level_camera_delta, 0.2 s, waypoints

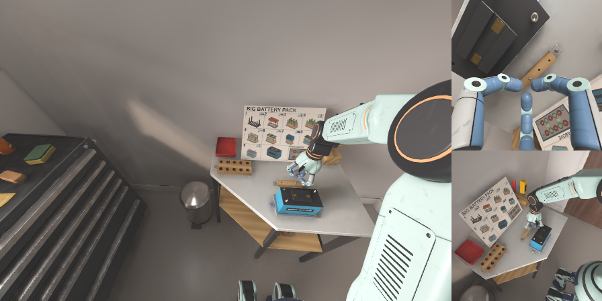R 322 566 375, -1 100 0, -16 0 99, 15, tips 0 -16 133, 14 8 133, -13 8 133. Base. Camera 682, 0 72 69, 100 0 0

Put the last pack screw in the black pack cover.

R525543532501516499500t500500500i500500500m500500500 B500501500
